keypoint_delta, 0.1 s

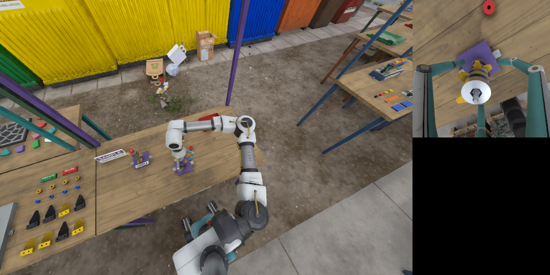R -156 866 335, 0 100 0, 79 0 -61, 84, tips 0 -48 200, 42 25 200, -42 24 200. Camera 953, 0 86 52, 100 0 0

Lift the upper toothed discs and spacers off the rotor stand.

R500500500507499495493499505t500505500i496497500m504497500
